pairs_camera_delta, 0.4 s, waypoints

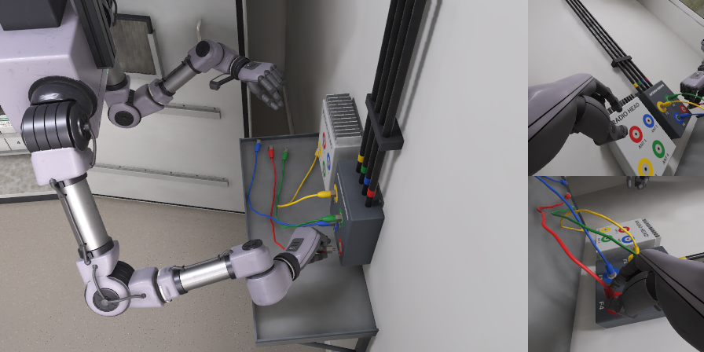R 144 175 1228, 72 24 65, 9 -96 25, 4, tips 16 32 125, 21 57 126, 5 45 63, -12 43 56, -28 40 51. L 37 -192 1339, 64 77 9, -37 20 91, 13, tips 15 -27 125, 22 -66 125, 5 -44 74, -11 -40 66, -27 -37 60. Base. Camera 1211, -1 -62 -79

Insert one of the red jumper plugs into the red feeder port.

R: position x=+2 y=-3 z=+0 rotation rx=-0.3 ry=-0.9 rz=-0.5 grip=-4 thumb thumb_x=+2 thumb_y=+13 thumb_z=-4 index index_x=-1 index_y=-12 index_z=-5 middle middle_x=+0 middle_y=+0 middle_z=+0 ring ring_x=+0 ring_y=+0 ring_z=+0 little little_x=+0 little_y=+0 little_z=+0 | L: position x=+0 y=+0 z=+0 grip=-1 thumb thumb_x=+0 thumb_y=+0 thumb_z=+0 index index_x=+0 index_y=+0 index_z=+0 middle middle_x=+0 middle_y=+0 middle_z=+0 ring ring_x=+0 ring_y=+0 ring_z=+0 little little_x=+0 little_y=+0 little_z=-1 | base forward=+0 left=+0 turn_left=+0.0
